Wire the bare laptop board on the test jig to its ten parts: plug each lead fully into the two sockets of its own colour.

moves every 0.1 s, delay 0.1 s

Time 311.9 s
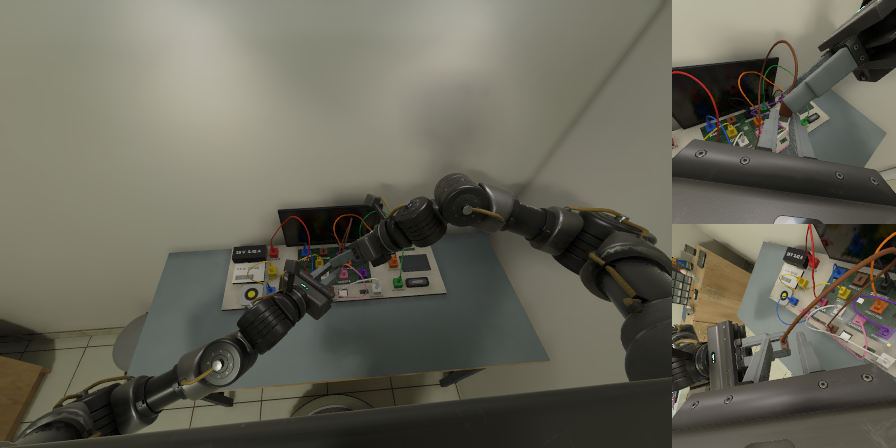C553 R503645327429570504553550568034e612601307 L502650325557538573579499438016e404642249 E495552

R500500500
R499500500500500500467
hold
R500500500
hold
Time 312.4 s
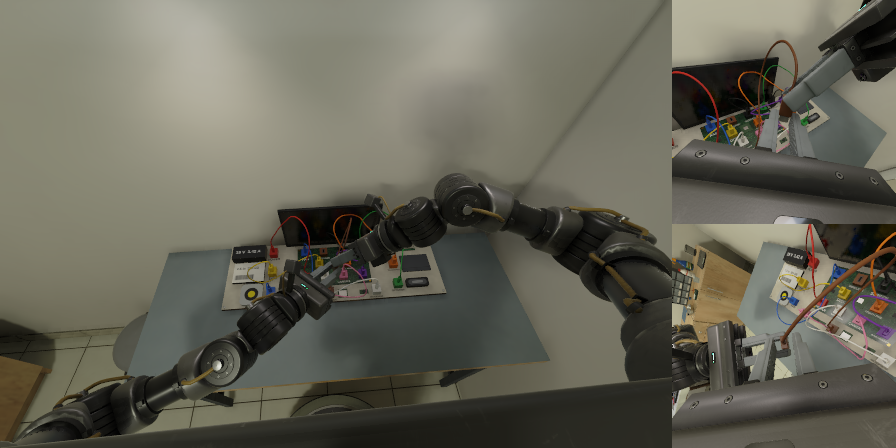C553 R503645327429570504554550568017e611601307 L502650325557538573579499438016e403642250 E495552

hold
hold
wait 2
L500500500500500500513
hold
hold
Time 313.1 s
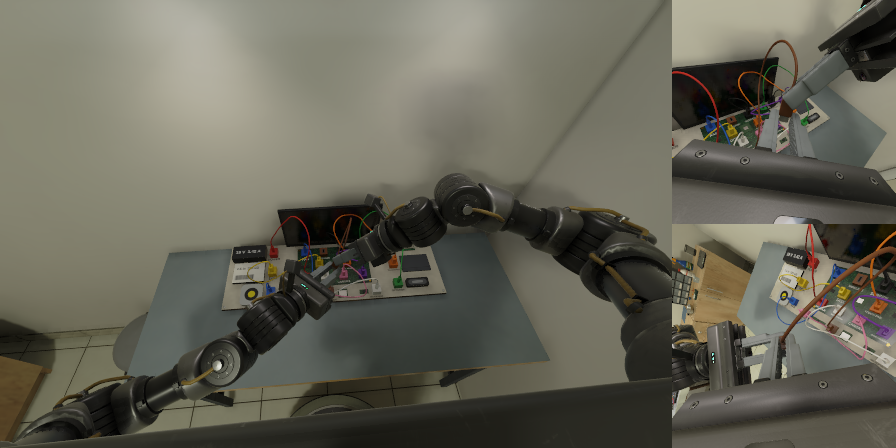C553 R503645327429570504554550568008e611601307 L502650325557538573579499438016e403643250 E495552

hold
hold
hold
L495497494
L486493485
L473492479498500500500
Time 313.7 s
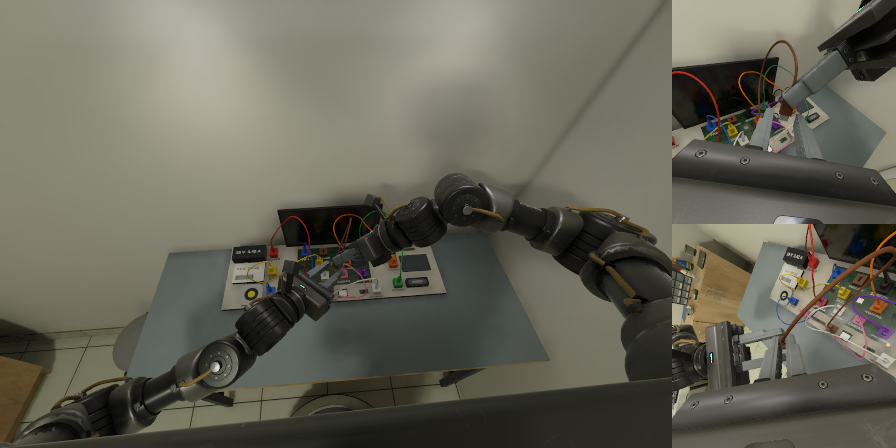C553 R503645327429570504553550568008e611601307 L501650324557538573579499438029e403642249 E495552

L461495479493500501500
R497503506501502499500 L454502485488501503500
R494509520501506497500 L450511496486500507500e441451530
R490518534503511493500 L454516504486499511500
R488524545504517489500 L463516508487498513500
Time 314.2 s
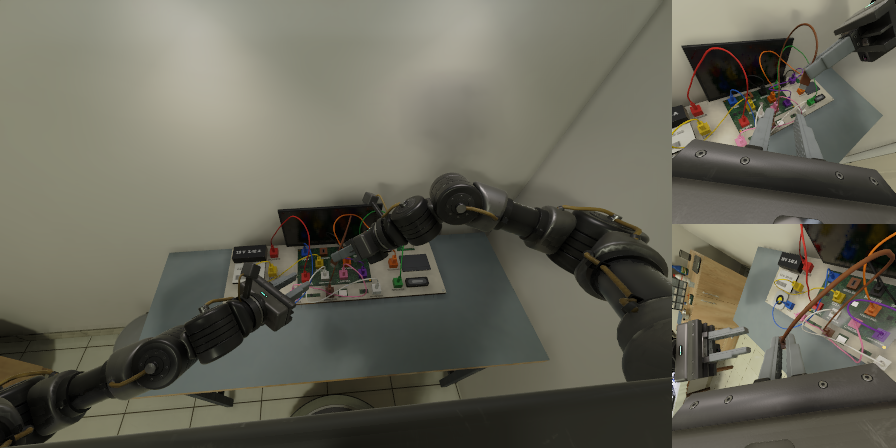C553 R502647332431572509558548566008e610601308 L480650317554552566579495439029e381630251 E495552

R487531551506521487500e459504517 L473513508488499512500
R487536552508524485500e452506515 L480510508489499511500
R487542550509525484500e447511511 L483510507490499510500
R488546547510526484500e442515505 L485509507491500509500
R490550540510525485500e443517500 L486510507491500508500
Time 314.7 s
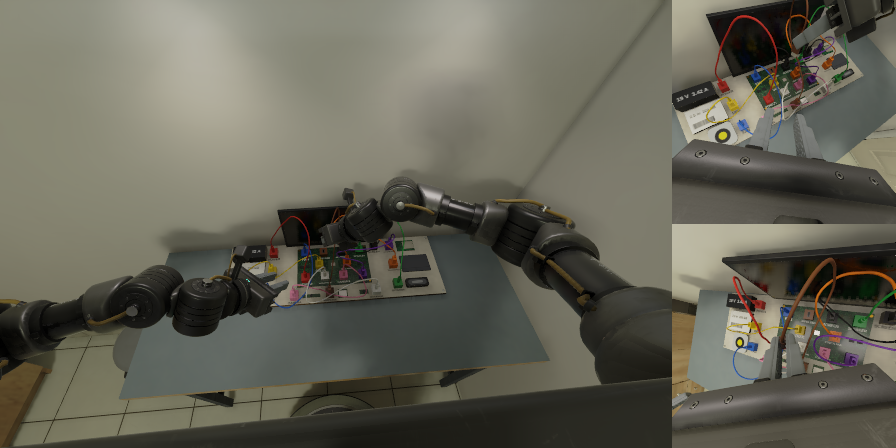C553 R495665357459583538588524542008e588604315 L468656320541573555581499441029e373610272 E495552

R492549532509523487500e445516495 L487508507492500507500
R495547523507519489500e450515493 L490506505494500505500
R498542516505516492500e456512491 L495503502496500503500
R499534510504511494500
R499527507502506497500
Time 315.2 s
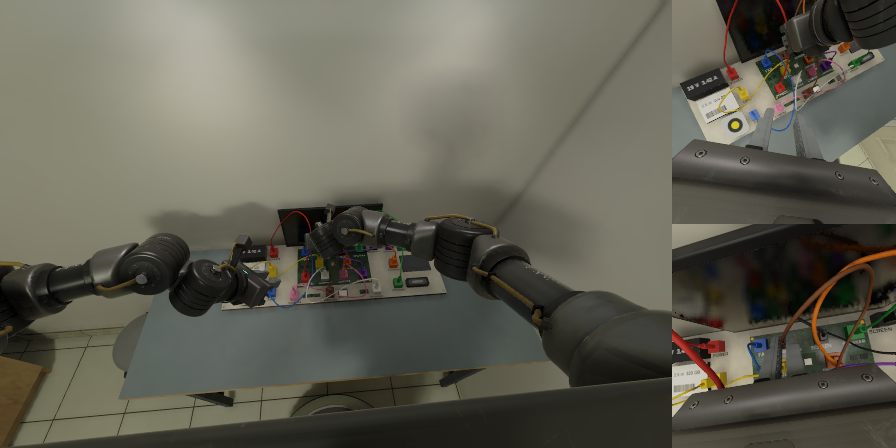C553 R493688370492582556599502511008e562612313 L464659323534581547581500441029e375601283 E495552

R500519504501503499500
R500509502
R500503499
hold
hold
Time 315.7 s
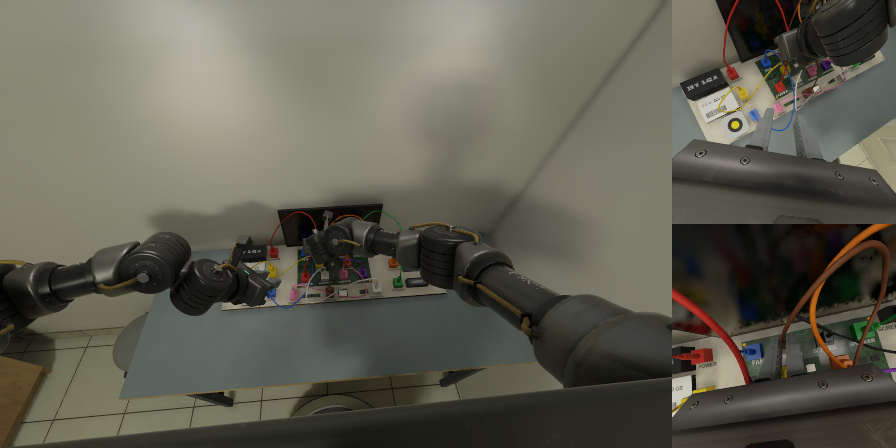C553 R492695372496582558600500507008e554614311 L464659323534581547581500441029e375601284 E495552

R500500500
hold
R500501500
R500503500
R501506500500499499500
R501506500
R501506500
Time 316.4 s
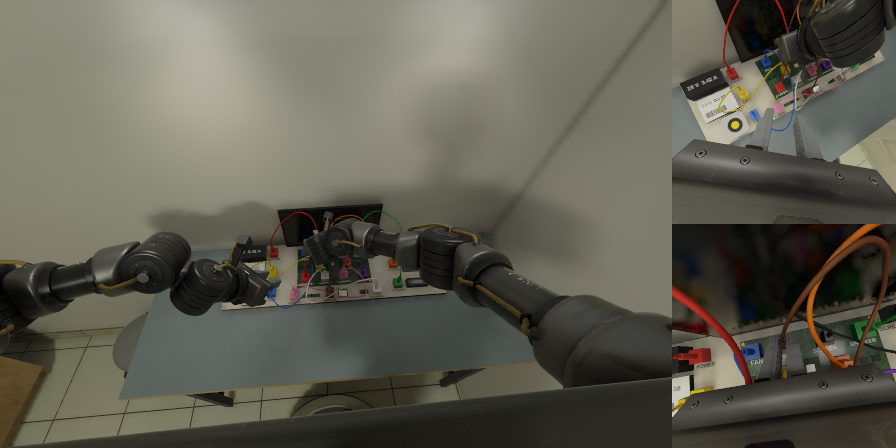C553 R492696372496582558600500507008e554614310 L464659323534581547581500441029e375601284 E495552

R500506500
R500506499
R500507500499500500500
R500506500
hold
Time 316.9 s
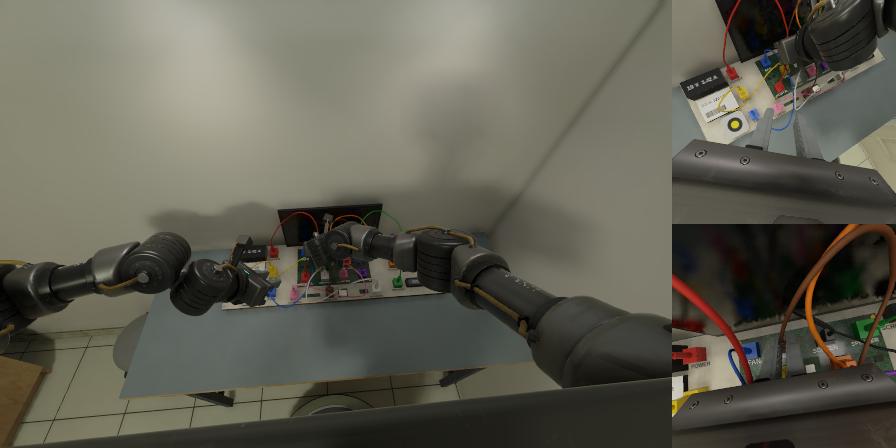C553 R492699373496581558600500508008e553615310 L464659323534581547581500441029e375601285 E495552

hold
hold
R500505500
R500508500499500500500
R500511500498500500500
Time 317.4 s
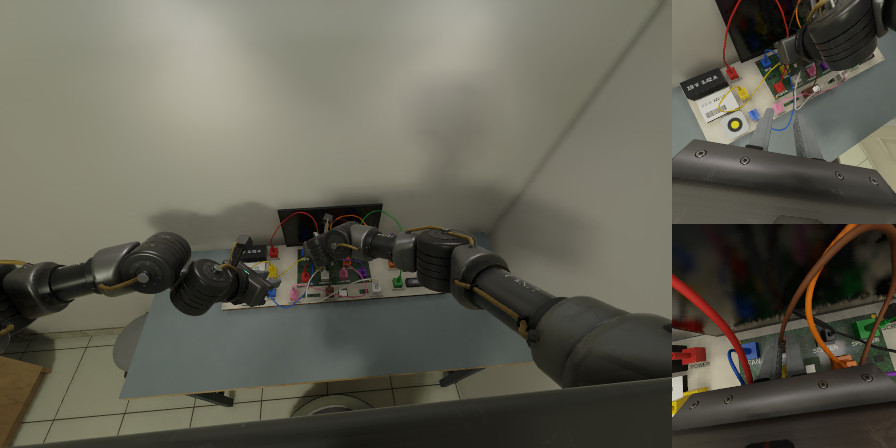C553 R492699372496582558600500507008e552615310 L464659323534581547581500441029e375601285 E495552

R500513500
R500510500
hold
hold
hold
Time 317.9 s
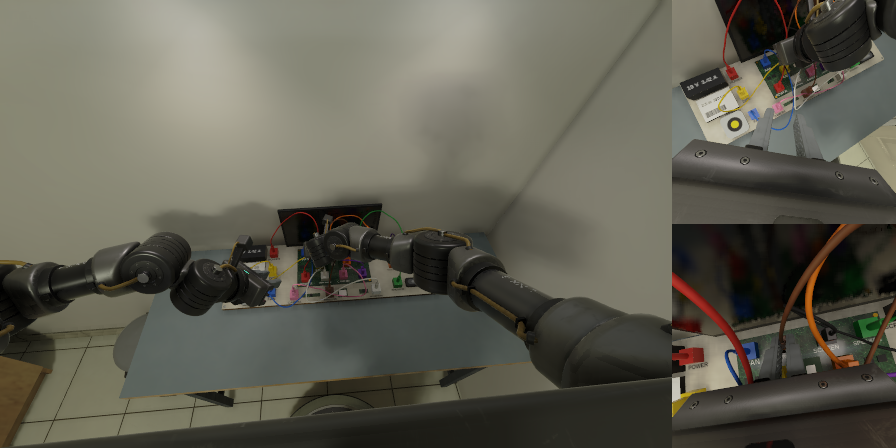C552 R492700373496582557600500507008e551616310 L464659323534581548581500441029e375601285 E495552

R500505500499500500500
R500501500500500500500
R500499500
hold
hold
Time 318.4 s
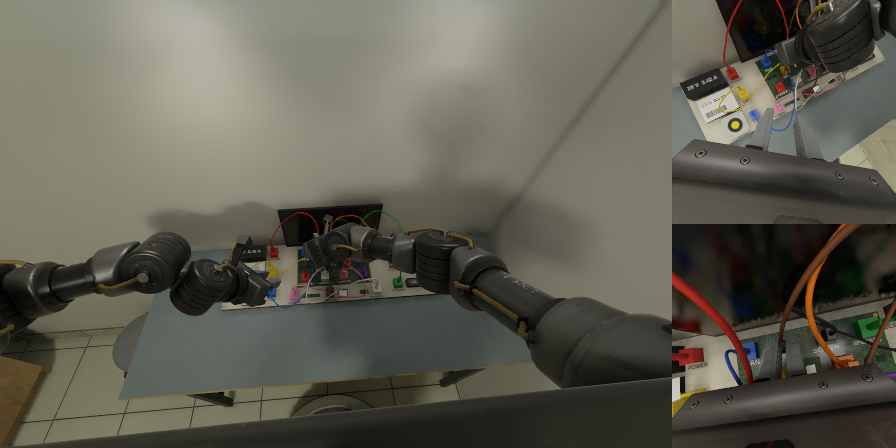C553 R493700372496582557600500507008e553616309 L464659323534581547581500441029e376600284 E495552

R500499500501500500521
hold
hold
hold
R500498499
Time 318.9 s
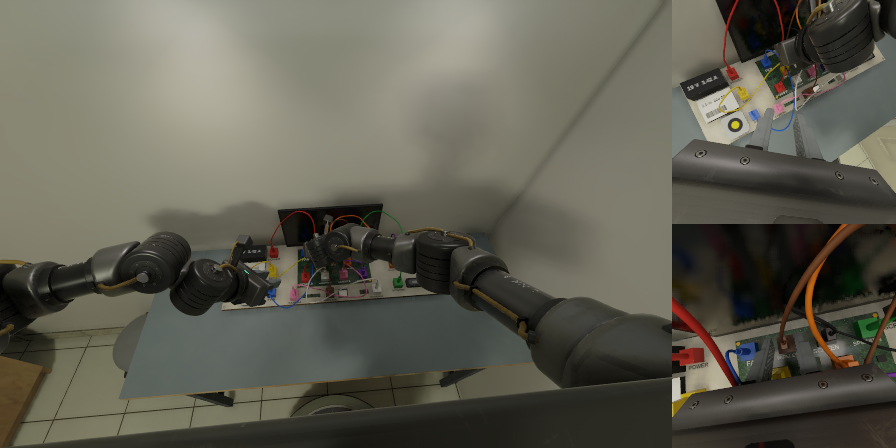C553 R493700372496581558600500507029e553616309 L464659323534581547581500441029e375600284 E495552

R501493496
R501485492e513496505
R504476487e520495507
R507467484
R513461482504501499500
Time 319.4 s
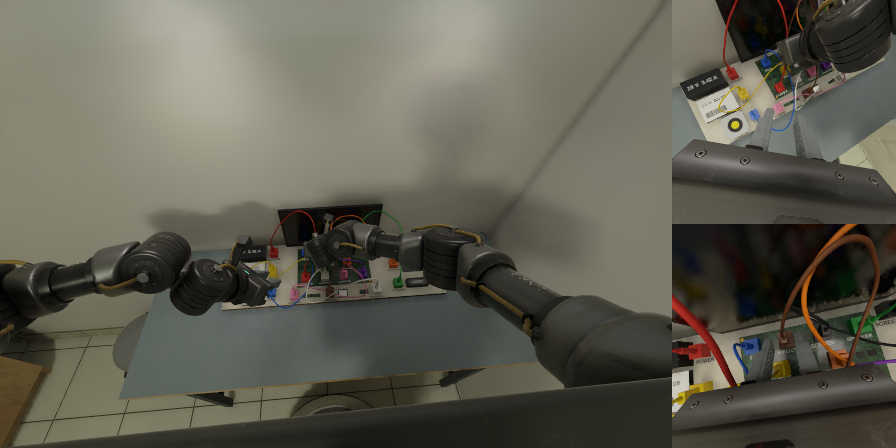C553 R493695370496581558600500507029e557614311 L464659323534581547581500441029e376601284 E495552

R520460482508503498500
R529460480512506497500
R537462479514508496500
R545466478513508495500
R551470478510506494500
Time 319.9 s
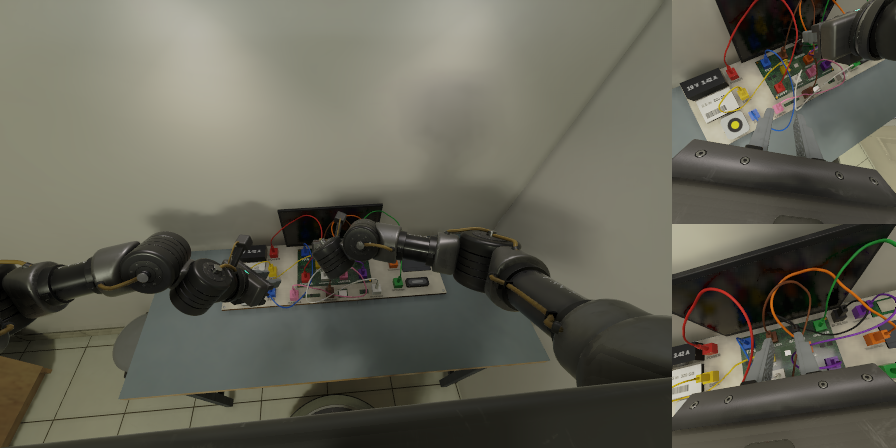C553 R504674359503572569600496500029e574617309 L464659323534581547581500441029e375600284 E495552

R551477479504504495500
R550482480499501497500
R542488484495499499500
R535491488494498501500
R528494490493497502500e516527453
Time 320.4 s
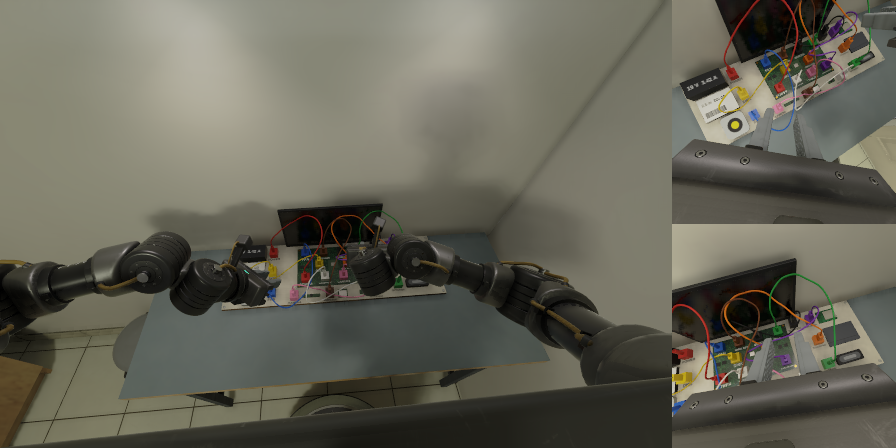C553 R526663350510567573599490495029e594627293 L464659323534581547581500441029e375600284 E495552

R524495492494497502500e506527452
R520497492495497502500
R518497493496498502500
R518497494496498502500
R517496495496498502500
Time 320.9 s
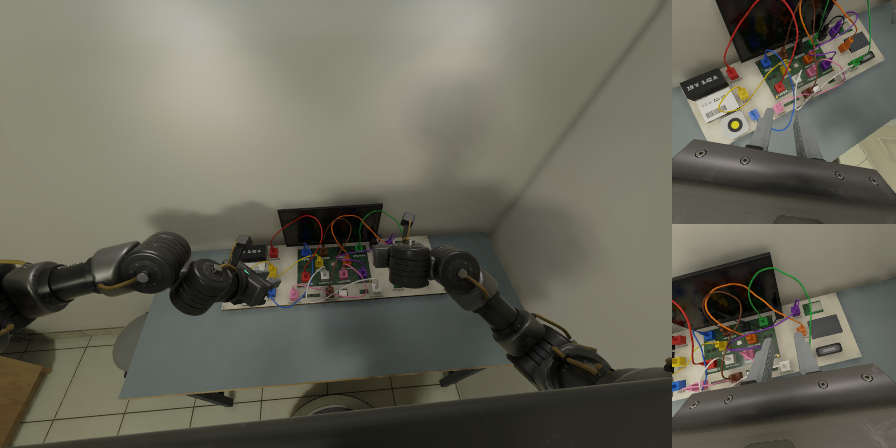C553 R540660345503576565600494502029e596641269 L464659323534581547581500441029e375600284 E495552

R516497494496498502500
R516497494497498502500
R515496496498498502500
R515497496498499501500
R512498496498499501500
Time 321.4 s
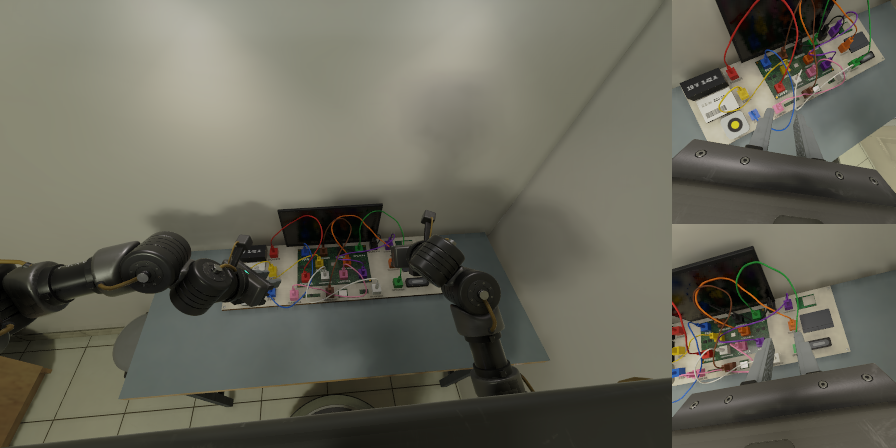C553 R548659342497580560600499506029e573651247 L464659323534581547581500441029e375600284 E495552

R509499497498499500500
R505500498
hold
R501499500
hold
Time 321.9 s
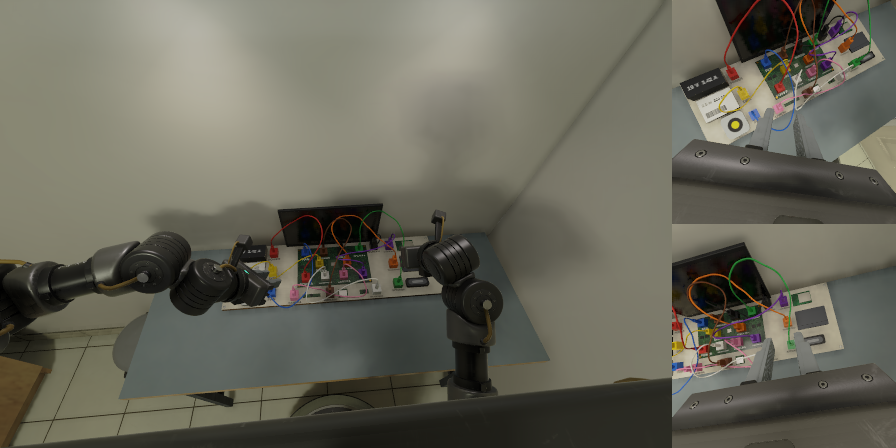C553 R552659340496582558600499508029e559651243 L464659323534581547581500441029e376600284 E495552

hold
hold
hold
hold
hold
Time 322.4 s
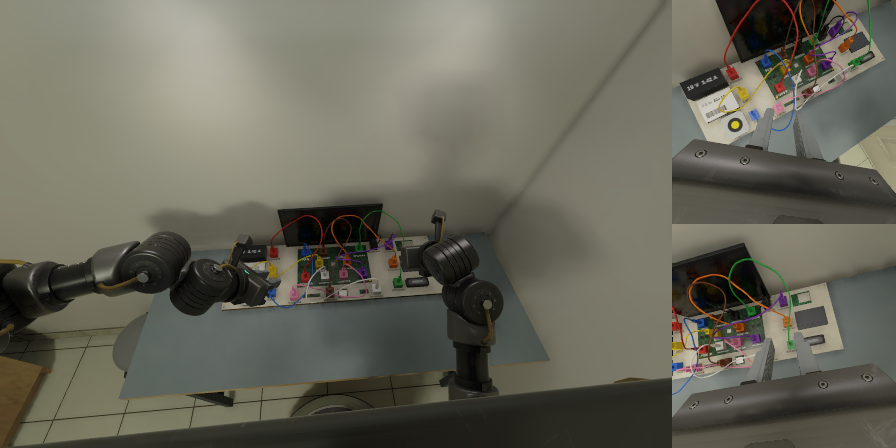C553 R552658340496581558600499507029e559651243 L464659323534581547581500441029e376600284 E495552

hold
hold
hold
hold
hold
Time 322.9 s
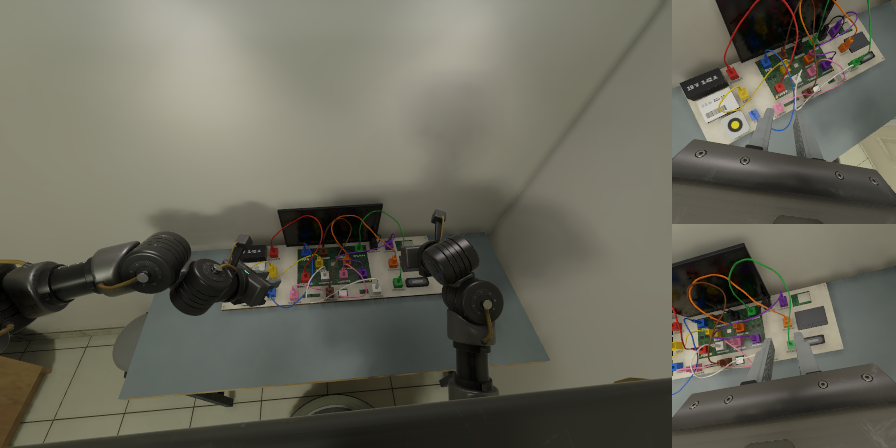C553 R552658340496581558600499507029e559651243 L464659323534581547581500441029e375600284 E495552

done
